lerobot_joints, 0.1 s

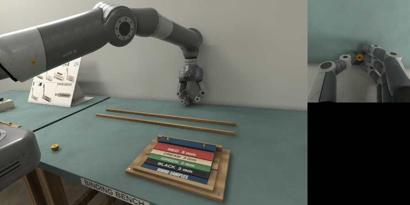R joints 33 67 22 40 -46 88 -130, 754 -327 26, 4 0 -100, 7 100 0, 17, tips 0 -19 175, 30 15 177, 0 22 178, -30 14 177. Torso joints 619. Base. Camera -72 -487 302, 87 38 -31, 38 -92 -8
{"j1.pos": 32.9, "j2.pos": 66.8, "j3.pos": 21.8, "j4.pos": 39.8, "j5.pos": -45.6, "j6.pos": 87.9, "j7.pos": -130.4, "grip.pos": 11, "thumb_x.pos": 0.0, "thumb_y.pos": -19.1, "thumb_z.pos": 175.1, "index_x.pos": 30.3, "index_y.pos": 14.7, "index_z.pos": 176.5, "middle_x.pos": 0.0, "middle_y.pos": 21.6, "middle_z.pos": 178.4, "ring_x.pos": -30.3, "ring_y.pos": 14.4, "ring_z.pos": 176.6, "t1.pos": 618.6, "forward.pos": 0.0, "left.pos": 0.0, "turn_left.pos": 0.0}

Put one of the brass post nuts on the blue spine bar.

{"j1.pos": 32.8, "j2.pos": 66.2, "j3.pos": 21.6, "j4.pos": 39.3, "j5.pos": -45.8, "j6.pos": 89.2, "j7.pos": -131.1, "grip.pos": 1, "thumb_x.pos": 0.0, "thumb_y.pos": -17.1, "thumb_z.pos": 174.6, "index_x.pos": 30.3, "index_y.pos": 16.2, "index_z.pos": 177.0, "middle_x.pos": 0.0, "middle_y.pos": 16.1, "middle_z.pos": 176.9, "ring_x.pos": -30.3, "ring_y.pos": 15.9, "ring_z.pos": 177.1, "t1.pos": 618.7, "forward.pos": 0.2, "left.pos": 0.0, "turn_left.pos": 0.0}
